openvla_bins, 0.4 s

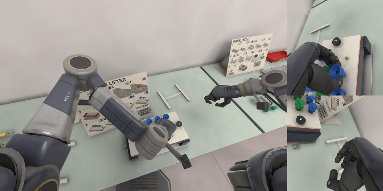R 361 47 571, 0 60 80, -91 -34 25, 7, tips 17 30 107, 18 63 108, 7 43 74, -10 40 66, -21 39 59. L 102 190 505, -1 61 79, -64 60 -48, 20, tips 13 -28 124, 24 -63 126, 6 -64 125, -10 -43 56, -22 -42 51. Base. Head 0 52. Camera 673, 0 -61 -79

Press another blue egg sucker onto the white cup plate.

128 128 128 128 128 128 20 128 128 128 128 128 128 128 128 128 128 128 128 128 128 128 130 132 132 128 128 128 14 128 128 128 128 128 128 128 128 128 128 128 128 128 128 128 128 128 128 128 128
